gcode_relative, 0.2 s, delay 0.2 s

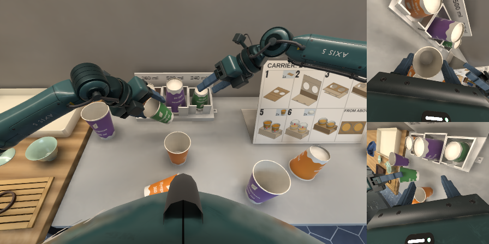R 538 -80 223, 18 65 -74, 52 -70 -49, 65. L 495 97 183, 46 -44 -77, 25 -77 59, 70. Base. Head 0 49. Camera 108 0 552, 66 0 -75, 0 -100 0

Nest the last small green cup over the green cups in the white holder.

T1 G91 G1 X-17.7 Y-1.9 Z10.1 A6.7 B3.9 C-1.6 S65.0
T2 G91 G1 X-10.3 Y-9.8 Z17.0 A-7.5 B-2.0 C-2.4 S68.7
